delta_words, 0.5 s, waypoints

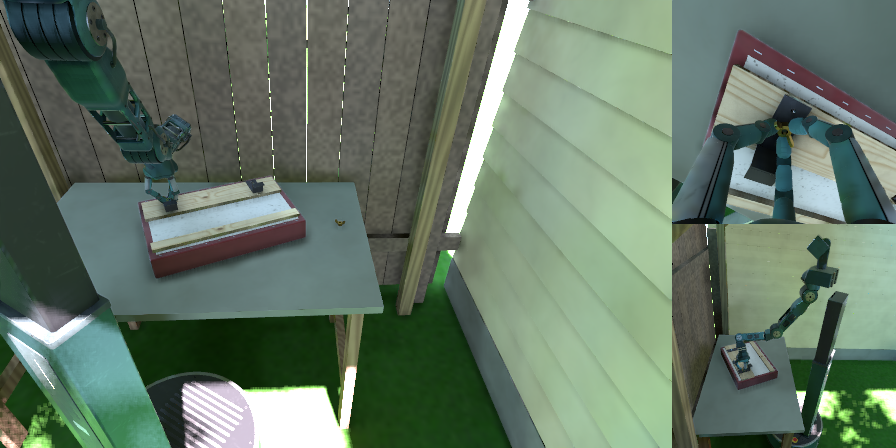R -514 714 1076, 1 100 0, 90 0 44, 14, tips 0 -16 151, 14 8 151, -12 7 150. Base. Camera 819, 3 59 81, 100 -5 0

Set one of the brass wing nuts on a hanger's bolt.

R down 1 cw 61 close 13t500503499i493496497m504497498 B500500500
